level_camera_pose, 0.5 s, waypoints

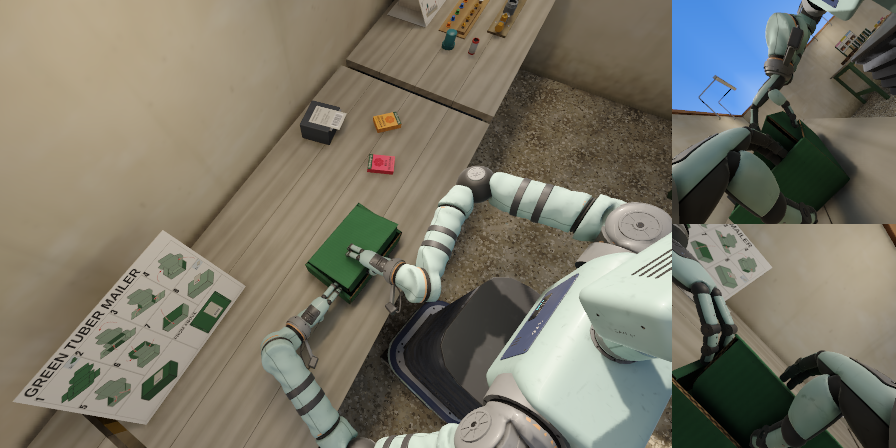R 27 826 246, -32 91 25, -71 -41 57, 60, tips 13 3 105, 18 75 105, 3 76 105. L -51 869 153, 33 83 45, -50 56 -66, 62, tips 13 -3 104, 17 -77 105, 3 -77 105. Base. Camera 937, -4 92 40, 100 4 0
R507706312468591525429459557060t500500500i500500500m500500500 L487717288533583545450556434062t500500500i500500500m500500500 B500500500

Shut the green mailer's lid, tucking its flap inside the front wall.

R509706309475595520426468559067t500496500i500505500m500504500 L479707282523590538463544418047t500493500i500504500m500504500 B500501500
